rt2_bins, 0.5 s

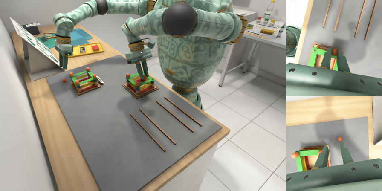R 649 -287 115, 31 4 -95, 12 -99 0, 32. L 371 54 120, -1 37 -93, 100 5 1, 17. Base. Camera 760 611 550, -44 -64 -63, -82 58 -2

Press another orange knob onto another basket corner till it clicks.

0 137 115 95 128 119 129 181 89 118 119 127 128 187 237 128 128 128
